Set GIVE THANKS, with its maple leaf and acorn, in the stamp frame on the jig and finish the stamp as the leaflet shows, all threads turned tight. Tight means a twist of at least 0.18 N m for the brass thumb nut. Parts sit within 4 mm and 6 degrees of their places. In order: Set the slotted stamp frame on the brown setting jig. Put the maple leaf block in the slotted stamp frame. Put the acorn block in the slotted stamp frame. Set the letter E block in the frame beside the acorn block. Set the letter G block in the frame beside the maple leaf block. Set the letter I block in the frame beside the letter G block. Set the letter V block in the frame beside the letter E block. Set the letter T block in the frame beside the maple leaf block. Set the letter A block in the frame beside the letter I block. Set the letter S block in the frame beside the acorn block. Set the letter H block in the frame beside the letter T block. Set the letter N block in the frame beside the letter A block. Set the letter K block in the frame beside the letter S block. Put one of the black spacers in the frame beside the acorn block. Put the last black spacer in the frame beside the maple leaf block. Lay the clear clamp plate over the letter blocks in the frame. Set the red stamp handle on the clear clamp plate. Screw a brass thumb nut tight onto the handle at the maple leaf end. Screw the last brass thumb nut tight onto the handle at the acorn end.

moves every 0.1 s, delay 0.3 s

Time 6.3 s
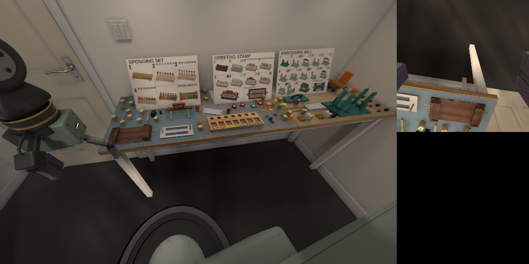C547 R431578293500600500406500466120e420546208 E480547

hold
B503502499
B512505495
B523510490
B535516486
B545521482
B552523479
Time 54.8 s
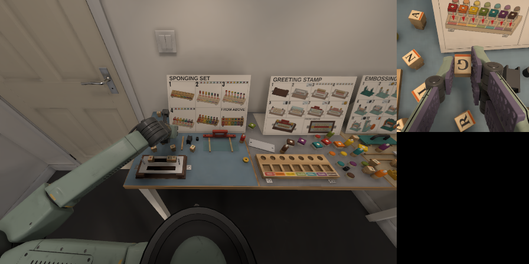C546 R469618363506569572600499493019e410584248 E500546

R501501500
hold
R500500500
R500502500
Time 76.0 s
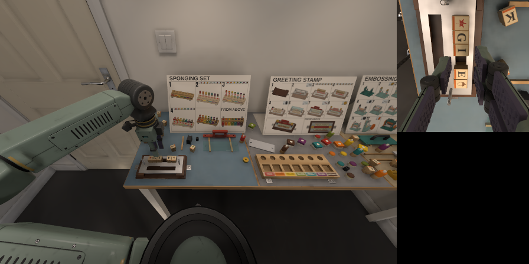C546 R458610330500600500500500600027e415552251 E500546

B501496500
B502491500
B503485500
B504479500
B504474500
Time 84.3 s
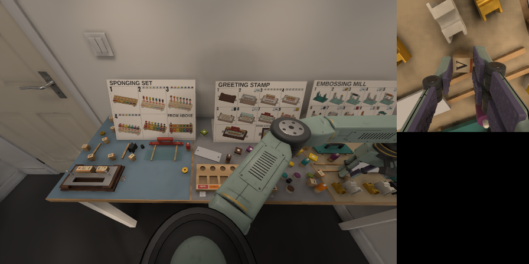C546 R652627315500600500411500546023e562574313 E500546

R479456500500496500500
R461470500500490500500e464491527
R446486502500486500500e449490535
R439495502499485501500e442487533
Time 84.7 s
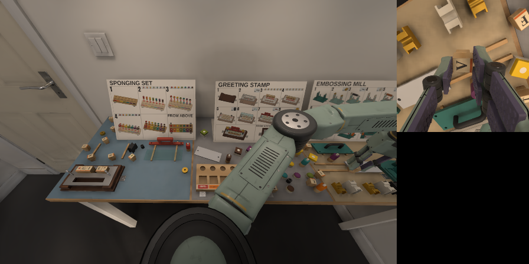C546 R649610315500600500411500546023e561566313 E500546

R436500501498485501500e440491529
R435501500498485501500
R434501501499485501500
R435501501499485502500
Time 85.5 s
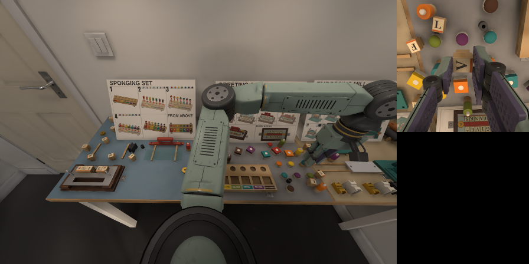C546 R599604315501600501400501506023e515559334 E500546

R436501500498486501500
R435500501499485501500e432497483
R436500501499485501500e432489474
R434500500499485501500e430493468
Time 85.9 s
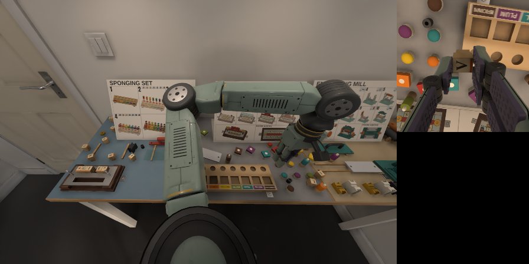C546 R572604316501600500401501485023e488559334 E500546

R436500500499485501500
R436501501500485501500
R436501501500485501500e438502449
R436500501499485500500e441498439
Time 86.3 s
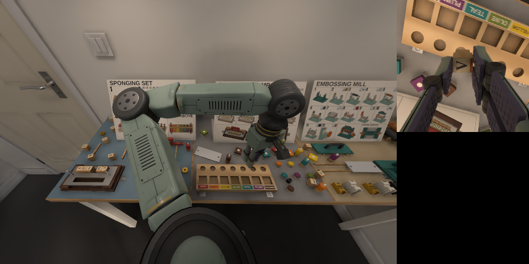C546 R545604316501600500407501464023e459557324 E500546

R434500501499485500500e446505435
R436500501500486501500e455500431
R436501501500486501500e464499428
R435500500499485501500e471494423
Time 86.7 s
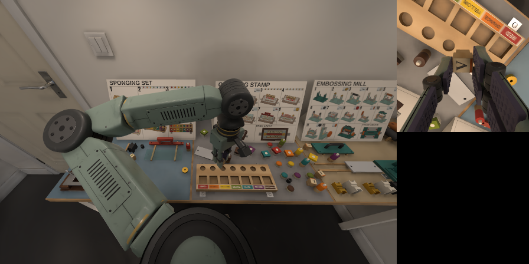C546 R517604316501600500417501444023e432559303 E500546

R436500501499485500500e480498428
R437500501500485501500e488498434
R435500501500485501500e493496435
R435500501500485501500e498498445
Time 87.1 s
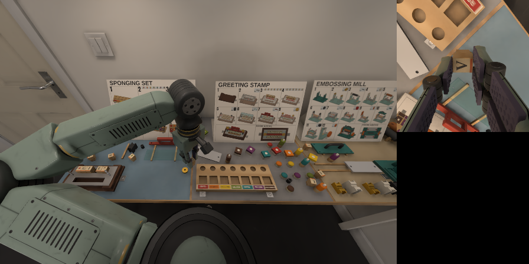C546 R490604316501600500431500428023e416560272 E500546

R434500501500485501500e500502452
R436500501500485501500e505492458
R436500501500485501500e506491466
R436500502501486501500e504499475
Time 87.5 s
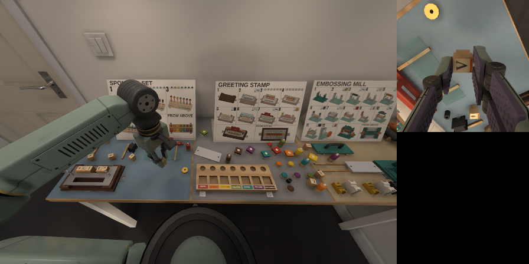C546 R463604316501600499448500415023e412559245 E500546

R436501502500486501500
R435501501500485501500
R436500501500485501500
R436500501500485501500
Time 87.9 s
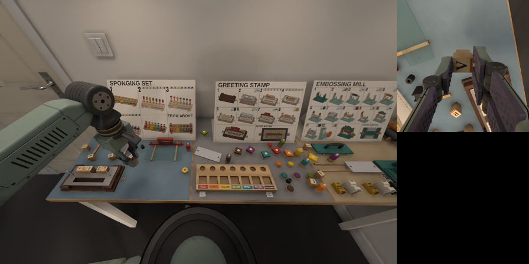C546 R439605316501600500465500406023e414558231 E500546

R437503502500485501500
R443509502500487501500
R458516502500490501500
R477524501
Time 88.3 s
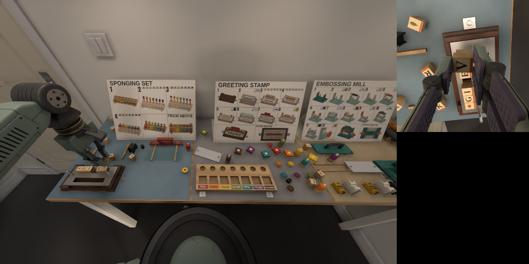C546 R409605316502600499489500401023e414560228 E500546

R493523502
R499513501
hold
hold
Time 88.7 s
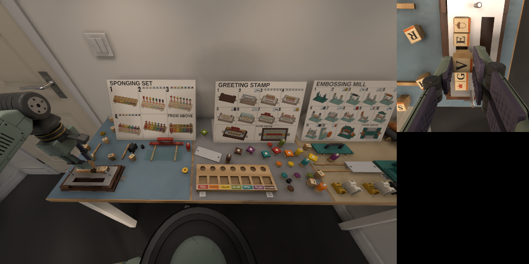C546 R394612316501600499500499400023e413564230 E500546

hold
R500501501
R499502500501500500500
R499503500
R499503500
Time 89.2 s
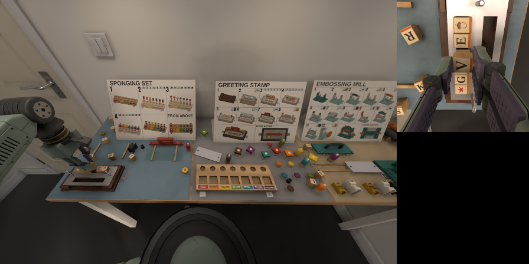C546 R394614316501600499500499400023e413565229 E500546

R500504500
R500505500
R500505500
R500505500501500500500
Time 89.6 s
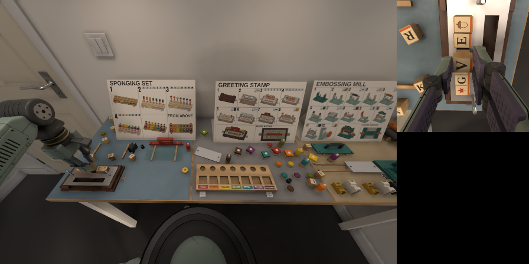C546 R394615317501600500500500400023e413566229 E500546

R501505500
R500505499
R500505499501499500500
R500505499
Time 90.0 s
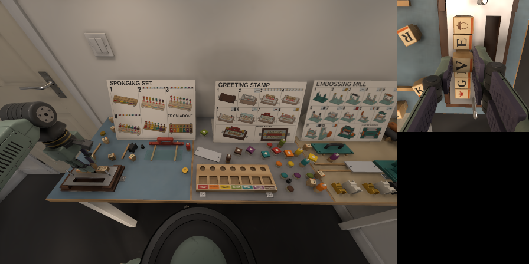C546 R394617316501600501500501400023e413567229 E500546

R500505500
R500505500
R500505500
R500504500
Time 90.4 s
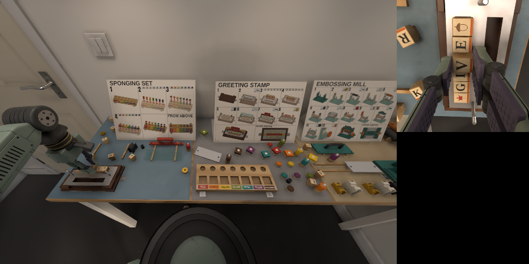C546 R394619316501600502501502400023e413568227 E500546

R500504500
R500504500
R500504500
R500503500
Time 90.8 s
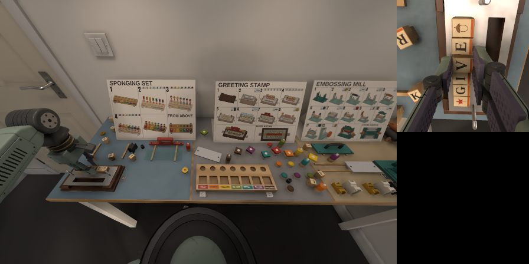C546 R394621316501600502501502400023e413570227 E500546

R500502500499500500500
hold
hold
R500501500500500500510
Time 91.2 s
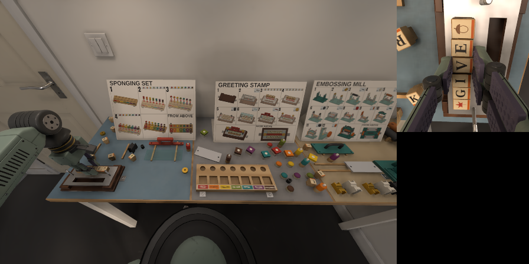C546 R394623316501600502501502400023e413570227 E500546

R500501500500500500504
R500493500
R500478500
R509469501500502500508
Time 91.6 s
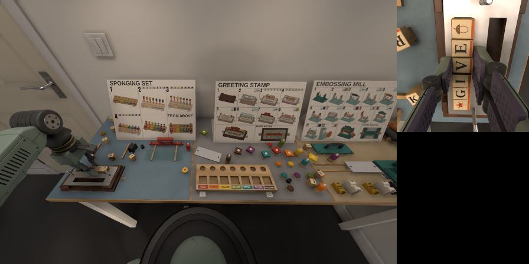C546 R394623316501600501501501400027e413570228 E500546

R524471503500505500500
R541480506500509500500
R554491508500511500500
R561498509500513500500
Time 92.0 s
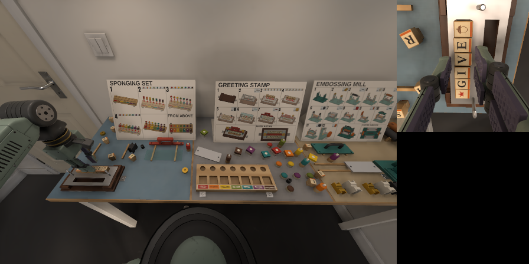C546 R396614317501600501499501400029e413566228 E500546

R564500510500513500500
R566501510500514499500
R564501510500513499500
R564500510500513499500
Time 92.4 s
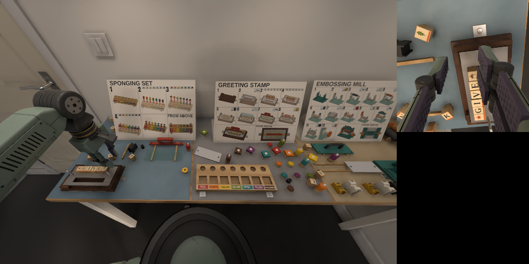C546 R420610320500600501482501402035e414563229 E500546

R565500510500513499500
R566500510500514499500e502489540
R565500510500514499500
R565500510500513499500
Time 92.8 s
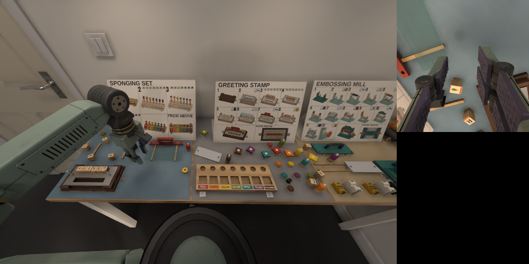C546 R447610324500600501463501407035e413561239 E500546

R565500511500513499500
R566500511500514499500
R565500510500513500500
R564500509500513500500
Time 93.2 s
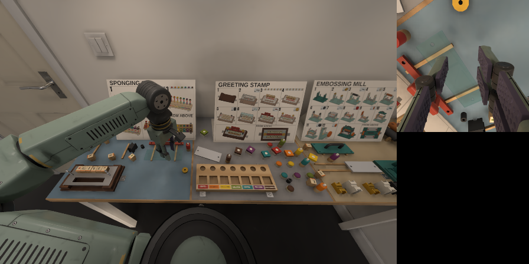C546 R474610329500600501446501416035e414556257 E500546

R565500510500513499500
R566500511500514499500
R564500510500513499500e540509560
R564500510500513499500e544512557
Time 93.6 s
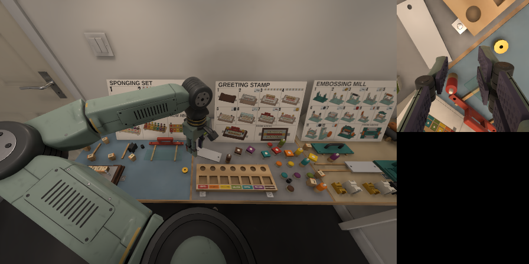C546 R502610333499600501430500428035e423551283 E500546

R564501510500513499500
R565500510501514499500
R563500509501513499500
R565500510500513499500
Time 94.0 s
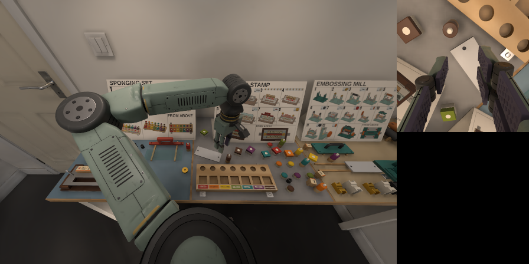C546 R529610337500600500418500443035e440552308 E500546

R565500510500513500500
R564500510501513500500
R563500510501513499500
R563500510501514499500
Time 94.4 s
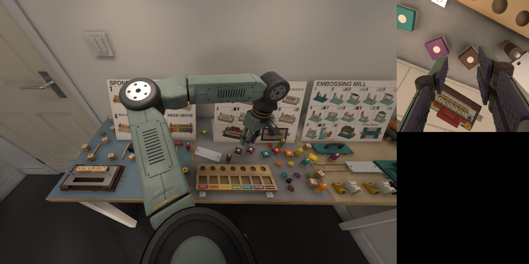C546 R557610341500600499408499461035e464552325 E500546

R565500511501514499500
R565500511501513499500
R563500511501513499500
R564500511501513499500
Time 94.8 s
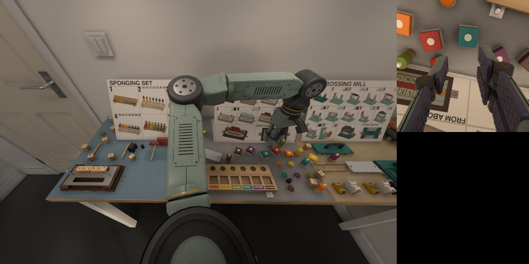C546 R584610345499600500402499480035e491553333 E500546

R564501511501513499500e568505485
R562502511501513499500e567505478
R560504511501514499500
R544512508501510499500
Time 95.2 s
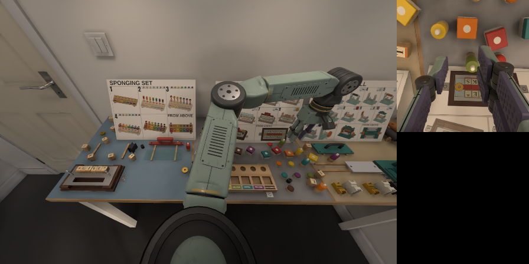C546 R611610349499600499400499498035e520557332 E500546

R524522505
R509521505
R501512504
hold
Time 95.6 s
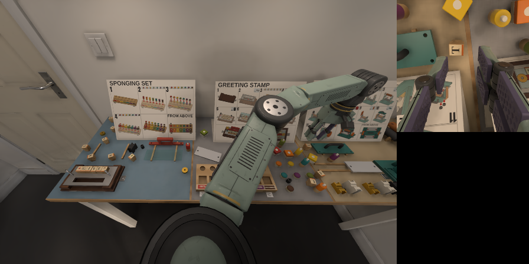C546 R633614352499600499401499515035e548561322 E500546

hold
hold
hold
R501506498500501500500
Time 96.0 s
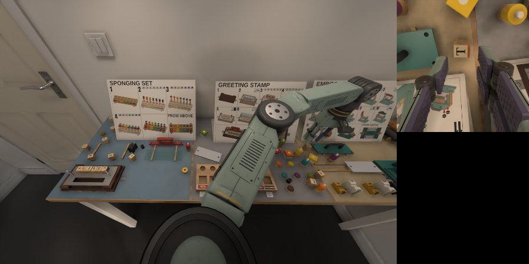C546 R634618353500600500401500515035e550564321 E500546

R501513496
R500515496
R500514497
R500512499
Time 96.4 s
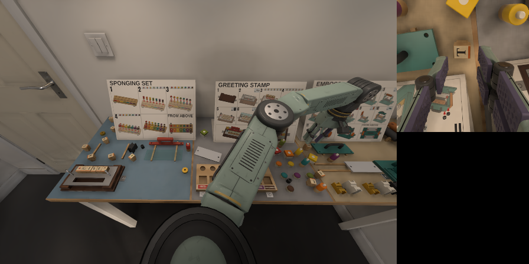C546 R634620353500600500401500516035e550565321 E500546

R500512500
R500507501
R500503500
hold
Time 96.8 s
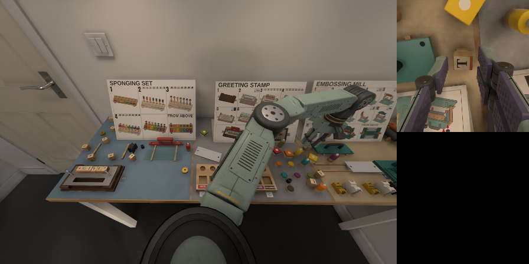C546 R634626352500600500401500516035e549567323 E500546

hold
R500500500500500500483
hold
hold
hold
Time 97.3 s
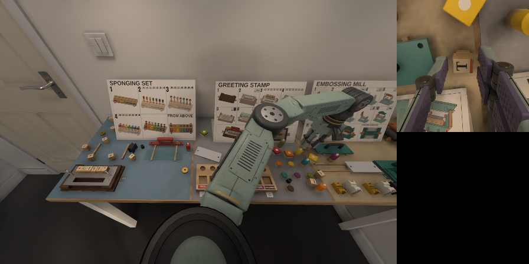C546 R634627352500600500401500516035e549568323 E500546

hold
hold
R500497500
R500485500
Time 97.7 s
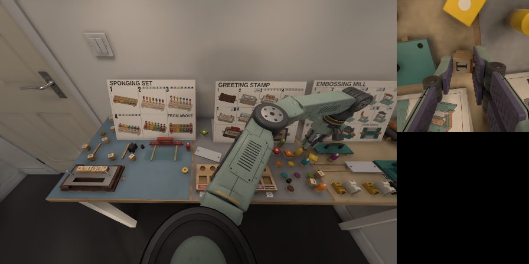C546 R634627352500600500401500516023e549568323 E500546

R499471500
R494457499
R487450498500499500500
R468461495500494500500
